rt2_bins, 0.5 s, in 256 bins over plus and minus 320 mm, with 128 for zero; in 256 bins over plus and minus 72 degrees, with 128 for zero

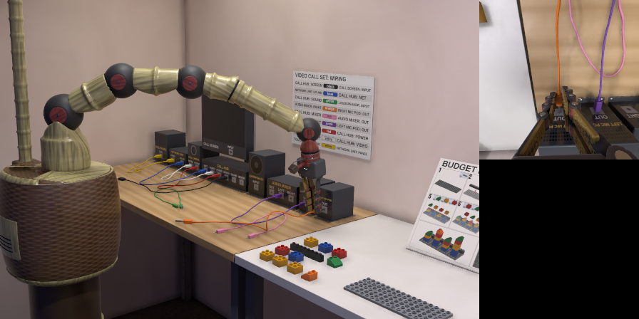R 666 -561 855, 16 0 -99, 7 100 1, 13. Base. Camera -850 -1828 1451, 66 72 -21, 74 -68 0

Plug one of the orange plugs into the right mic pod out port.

0 131 128 128 128 128 128 255 128 128 128
